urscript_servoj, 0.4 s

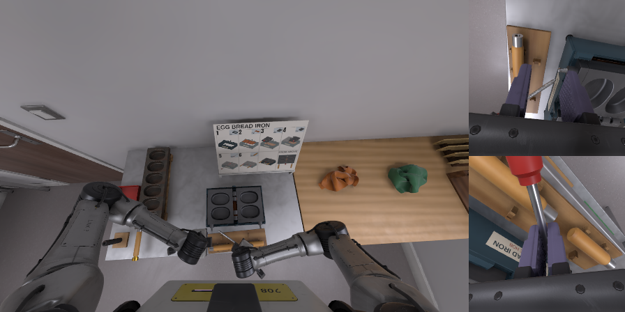R joints 18 22 -107 111 6 -89 49, 81 -37 78, 10 -3 -99, -84 54 -10, 7. L joints 46 34 -125 133 22 -82 30, 124 134 164, 0 0 -100, 100 5 0, 36. Torso joints 752. Base. Head 0 69. Camera 216 0 916, 36 0 -93, 0 -100 0
servoj([0.3189, 0.3754, -1.8753, 1.9409, 0.1059, -1.5489, 0.8467]) # right
rq_move(236) # right
servoj([0.7964, 0.5942, -2.1763, 2.3211, 0.3784, -1.4306, 0.5278]) # left
rq_move(157) # left
set_torso([0.752])
set_base([0.000, 0.000, 0.0000])
set_head([-0.0007, 1.1994])

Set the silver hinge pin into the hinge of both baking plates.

servoj([0.1717, 0.3931, -1.7509, 1.9896, 0.0495, -1.6135, 1.1683]) # right
rq_move(254) # right
set_base([0.000, 0.000, -0.0001])
